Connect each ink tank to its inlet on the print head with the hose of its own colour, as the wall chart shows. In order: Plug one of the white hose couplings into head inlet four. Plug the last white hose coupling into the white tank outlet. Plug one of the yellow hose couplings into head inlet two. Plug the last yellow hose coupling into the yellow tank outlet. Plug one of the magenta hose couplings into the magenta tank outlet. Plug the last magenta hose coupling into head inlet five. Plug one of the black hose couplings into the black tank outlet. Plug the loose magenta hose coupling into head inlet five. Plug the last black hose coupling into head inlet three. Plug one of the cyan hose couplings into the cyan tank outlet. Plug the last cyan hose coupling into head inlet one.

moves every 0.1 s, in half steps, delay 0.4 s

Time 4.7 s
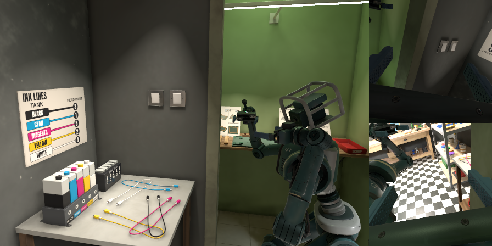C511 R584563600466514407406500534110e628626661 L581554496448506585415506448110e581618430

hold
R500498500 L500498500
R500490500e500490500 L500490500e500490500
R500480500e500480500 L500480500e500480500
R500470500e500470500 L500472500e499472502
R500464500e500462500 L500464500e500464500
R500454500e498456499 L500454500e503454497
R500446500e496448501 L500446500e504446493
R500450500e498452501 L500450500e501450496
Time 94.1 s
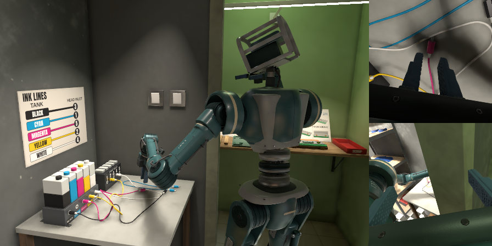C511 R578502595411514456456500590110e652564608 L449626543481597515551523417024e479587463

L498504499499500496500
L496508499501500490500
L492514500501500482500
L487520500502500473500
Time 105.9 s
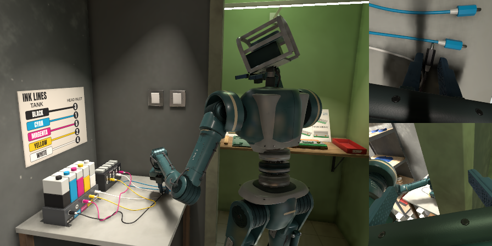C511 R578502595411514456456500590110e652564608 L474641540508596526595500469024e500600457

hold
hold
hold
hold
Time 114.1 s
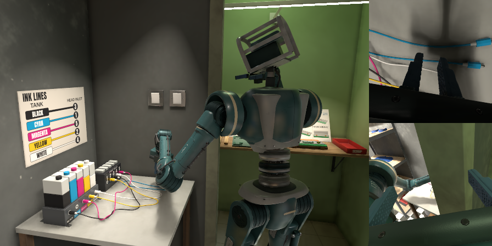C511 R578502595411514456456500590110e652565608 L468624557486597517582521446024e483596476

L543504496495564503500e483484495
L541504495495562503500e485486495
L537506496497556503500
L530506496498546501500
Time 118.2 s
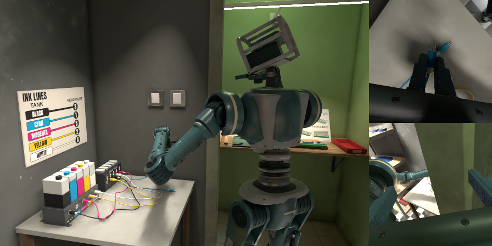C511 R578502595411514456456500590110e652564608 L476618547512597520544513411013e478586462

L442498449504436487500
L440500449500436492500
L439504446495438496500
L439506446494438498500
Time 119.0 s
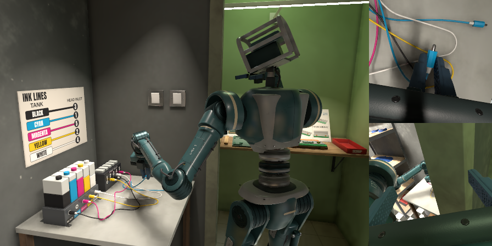C511 R578502595411514456456500590110e652564608 L453617527502594534598506480013e493591450

L437506444505436504500
L435506445506438502500
L431508444506438502500
L427514443503438497500
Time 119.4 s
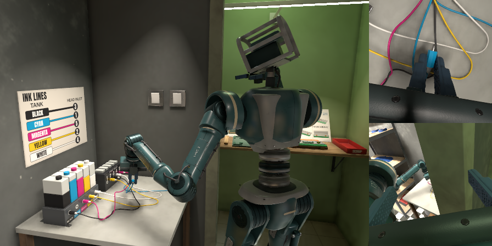C511 R578502595411514456456500590110e652565608 L438618514484594529595506532013e498594449

L422518439500436492500
L420518441499438489500
L419522443497440491500
L428534456496452493500
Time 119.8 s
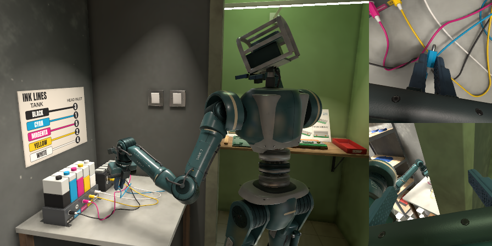C511 R578502595411514456456500590110e652564609 L423619502471593524570504571013e499597453

L440542472497466495500
L457538489498482499500
L477528500
L491514502
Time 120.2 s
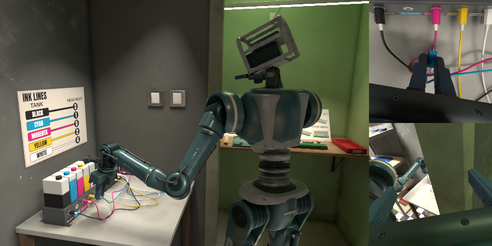C511 R578502595411514457456500590110e652565609 L408623491471595512537500593013e491595457

L498504501
L499500502
hold
hold
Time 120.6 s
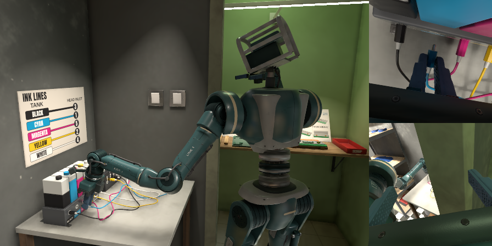C511 R578502595411514457456500590110e652565609 L399631487472596506521500598013e486593462

hold
hold
hold
L493498496
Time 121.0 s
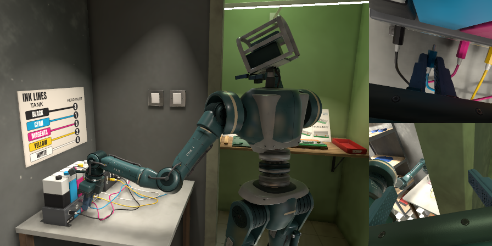C511 R578502595411514456456500590110e652565609 L398631487472596506521500598013e486593462

L487498494501502498500
L484498497
L483500501499500498500
L484500504
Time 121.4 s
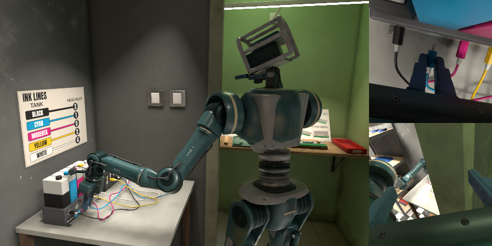C511 R578502595411514456456500590110e652565609 L398631487472596506521500598013e486593462

L484500504
L484500504
L480500504
L477500506
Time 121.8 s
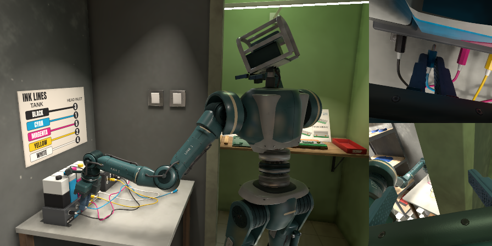C511 R578502595411514456456500590110e652565609 L395631487473596506522500598013e482590464

L475500505
L480500504
hold
L484500504
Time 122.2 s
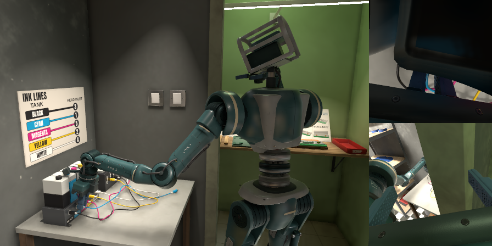C511 R578502595411514456456500590110e652565609 L394631487475597506521500598013e480589465

L491500502
L496500501
L500500500
hold
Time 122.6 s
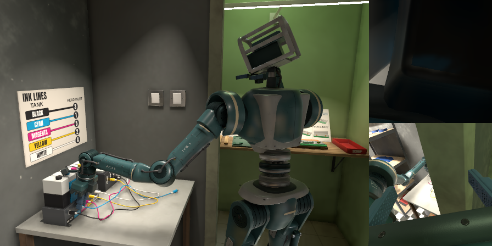C511 R579502595411514456456500590110e652565609 L393631487476597505521500598013e479588466

hold
hold
L500500500499500502511
hold
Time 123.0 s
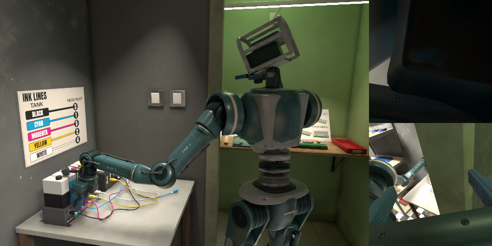C511 R578502595411514457456500590110e652565609 L393631487473596506521500598013e480589465

hold
hold
hold
hold
L506490500
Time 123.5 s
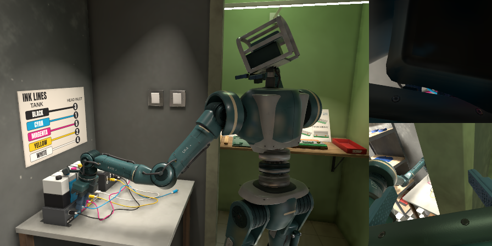C511 R578502595411514456456500590110e652564609 L393631487473596506521500598024e480590465

L515478500499502502500
L534468506497508503500
L554464516493516502500
L578474533491528502500
L594488549489540501500
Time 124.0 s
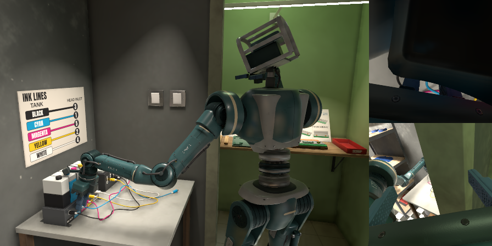C511 R578502595411514456456500590110e652565609 L394630487472596506522501598024e481590464

L604500556487548500500
L607502561487550500500
L607502561489550501500
L605500560489550501500
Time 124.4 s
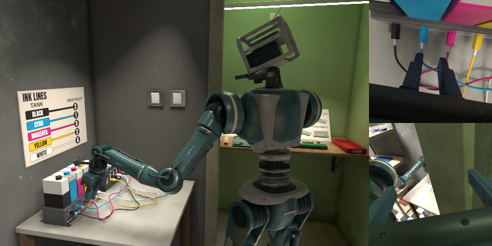C511 R578502595411514456456500590110e652565609 L404624491471596505533505594024e487593460

L603502560487554500500
L599502559487556500500
L589502551488558499500
L580500547490562497500
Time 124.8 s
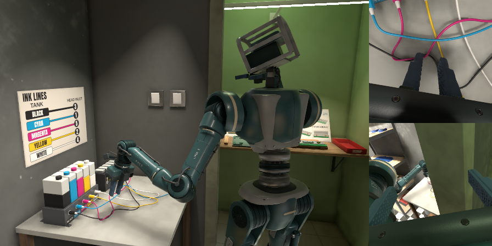C511 R578502595411514456456500590110e652565609 L429624504471595506566516573024e499597452

L571500542490562497500
L571500542490564497500
L571500542492564500500
L569500541494562500500
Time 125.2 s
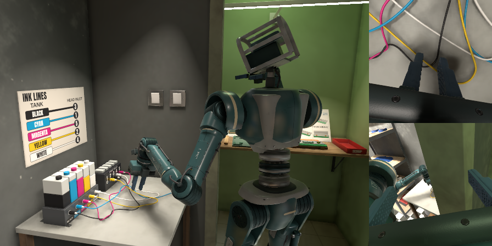C511 R578502595411514456456500590110e652565609 L449624516473596508590522539024e500594448

L570500539494562500500
L569500541494562500500
L569500541495562503500
L569502541497560503500
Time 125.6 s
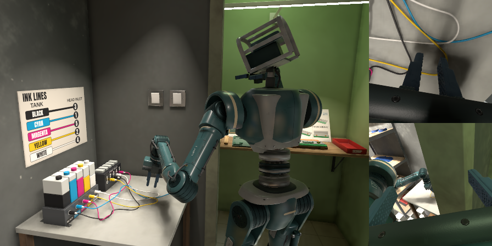C511 R578502595411514456456500590110e652565609 L464624524478597513597523493024e495590447

L563508535497554503500
L550510529498544501500
L534508520500532500500
L521506513500520500500
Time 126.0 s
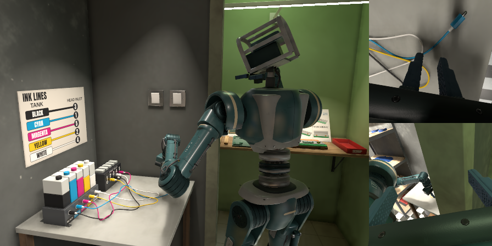C511 R578502595411514456456500590110e652565609 L479624533483597517583523449024e487587451

L511504505
L503502503500502500500
hold
hold
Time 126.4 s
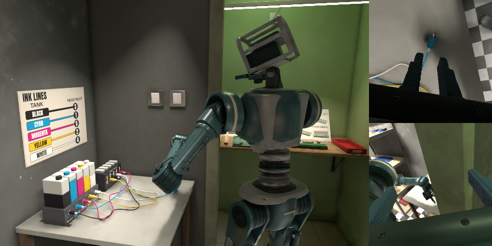C511 R578502595411514456456500590110e652564609 L488626538487597519564523427024e484587455

L498502499501502496500
L494508500501504490500
L489516501501506482500
L487522502504508474500
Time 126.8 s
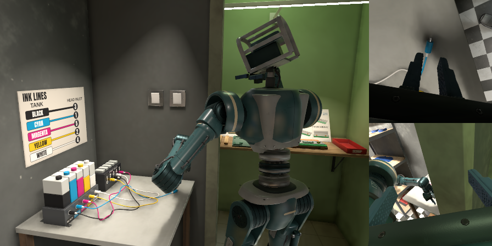C511 R578502595411514456456500590110e652565609 L489627539487597519563523426024e483587455

L484526504505512470500e506494487
L482526503505512468500
L486528504508512467500
L489530507508510467500
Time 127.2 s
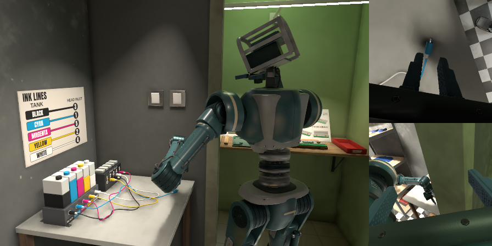C511 R578502595411514456456500590110e652565609 L488628539495598520562519424024e483586454

L500534508507506471500
L510536509503504476500
L512528508502502486500
L508518507
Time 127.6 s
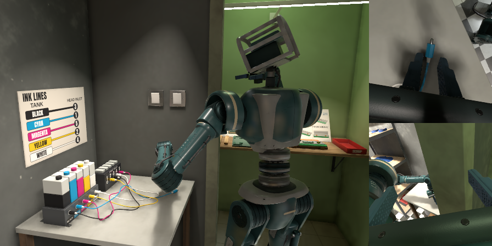C511 R578502595411514456456500590110e652565608 L485635540523594524558507419024e484585453

L503508503500500500500
L502504501
L502504501500500500476
hold
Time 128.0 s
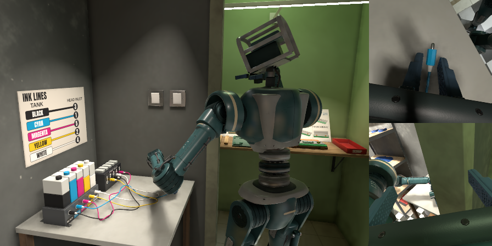C511 R578502595411514456456500590110e652564608 L486641542537589526556500417024e485588455

hold
hold
hold
hold
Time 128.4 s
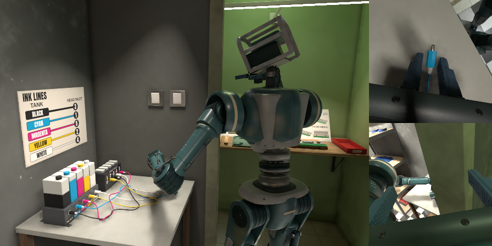C511 R578502595411514456456500590110e652564608 L486641542537589525556500417016e485588455

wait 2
L499492504499496504500
L498476508497492510500
L497450516493488517500
L495432524491482524500
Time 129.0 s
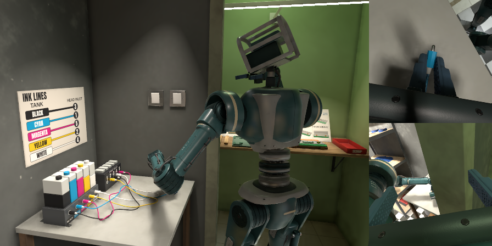C511 R578502595411514456456500590110e653564608 L486641542538589525556500417013e485588455

L490420528489470530500e473496534
L480420532491460529500e476504545
L469444526495450517500
L458472521500442508500
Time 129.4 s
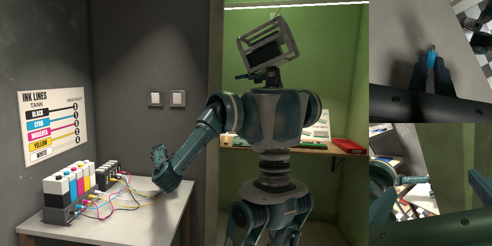C511 R578502595411514456456500590110e652564608 L486632545524594524563504423013e482586457

L455490518504438501500
L453494517506438500500
L453494517509438498500
L453494517509440498500
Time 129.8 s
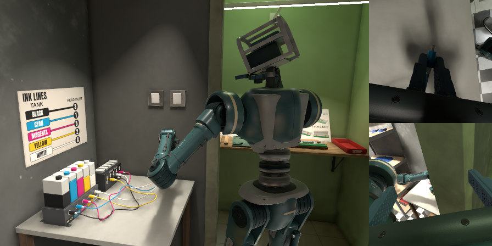C511 R578502595411514456456500590110e652564608 L481620550503597524582511444013e479587463

L451494517511440497500
L450494514511440497500e522526525
L443496508507438496500
L437500502506440495500
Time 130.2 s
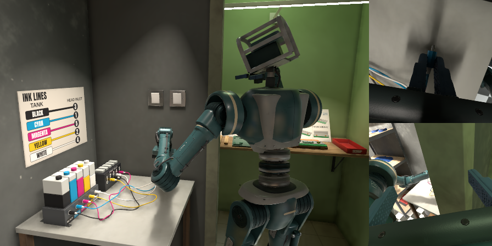C511 R578502595411514456456500590110e652564608 L471619554492596528598512487013e481591467

L432504497504440495500
L429506492504440495500
L428506491504440495500
L426506491503440497500
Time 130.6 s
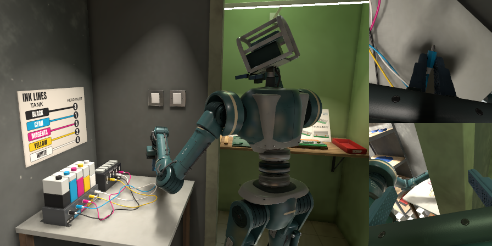C511 R578502595411514456456500590110e652564608 L458618556480594528592508537013e485597474

L417508486504440501500
L407514477505440506500
L396520469506444508500
L393526466507450511500
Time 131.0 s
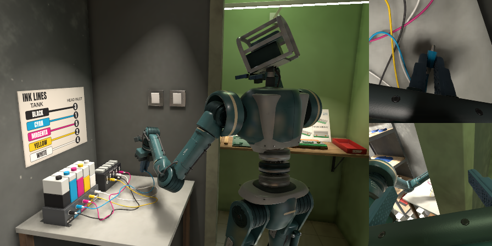C511 R578502595411514456456500590110e652564608 L444619555474594522571503570013e486598478

L409538475505464510500
L433546486504480507500
L459540496503492505500
L481528501
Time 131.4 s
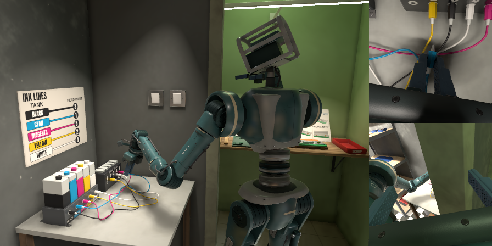C511 R578502595411514457456500590110e652564608 L424622549464593512535501594013e485598484

L493514502
hold
hold
hold
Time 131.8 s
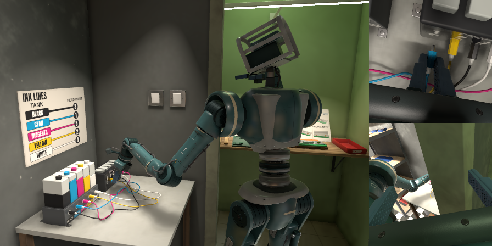C511 R578502595411514457456500590110e652564608 L411630547459591509521500598013e484598487

hold
hold
hold
L500502500
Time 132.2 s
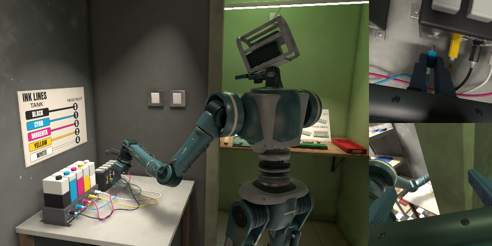C511 R578502595411514456456500590110e652564608 L410631547459591509522500598013e484598488

hold
L498500499
L492500498499500498500
L484498497
L483500501
L484500504
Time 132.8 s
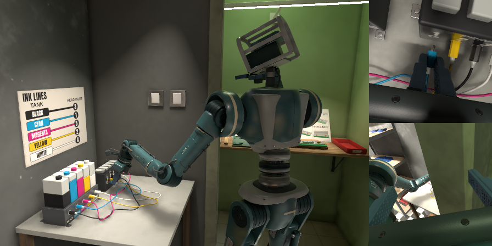C511 R578502595411514456456500590110e652564608 L410632547459591509522500598013e484598488

L484500504
L482498503
L480500504
L477502506
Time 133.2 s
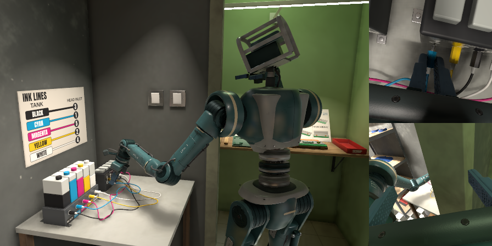C511 R578502595411514456456500590110e652564608 L408632547460591509522500598013e482596489

L474500505
L475500505
L477500506
hold
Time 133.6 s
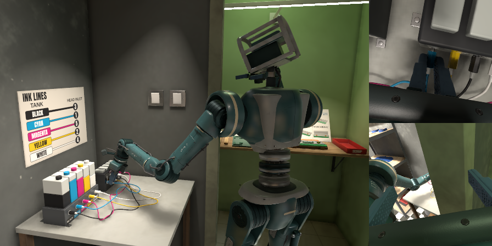C511 R578502595411514456456500590110e652564608 L406631547461592508522500598013e480595491

L484502504
L489502503
L493500502
L498500501
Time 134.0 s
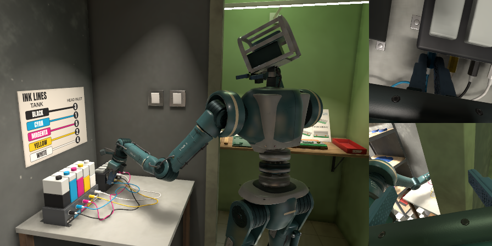C511 R579502595411514456456499590110e653564608 L405631547462592508521501598013e480594492

hold
hold
L498500501
L500500500501502502511
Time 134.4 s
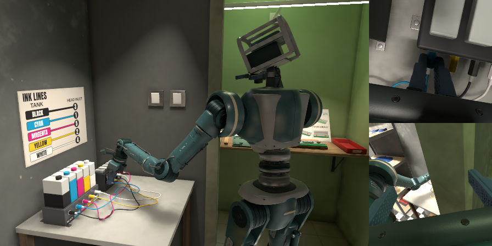C511 R578502595411514456456500590110e652565608 L405631547461592508521500598013e480595491

hold
L500500500500500500500
L500500500
hold
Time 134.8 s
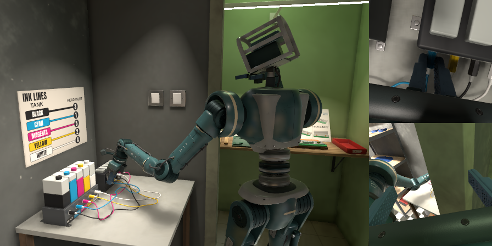C511 R578502595411514456456500590110e652564608 L405631547460591509522500598013e481595491

hold
hold
L504492499
L511480497501500498500
L519462491504500495500
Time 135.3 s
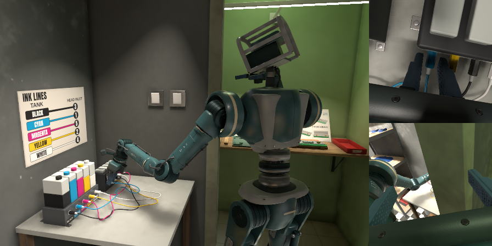C511 R578502595411514456456500590110e652564608 L405631547460591509522500598024e481595491

L530450484504502493500
L543444467
L553442453501500496500
L556446444
L555450441
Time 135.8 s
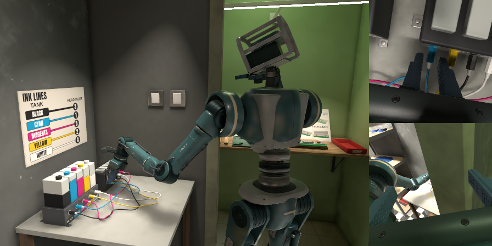C511 R578502595411514456456500590110e652564608 L408626546462592511522498598024e481595488

L549456446501500498500
L543462452
L531476465
L520486481
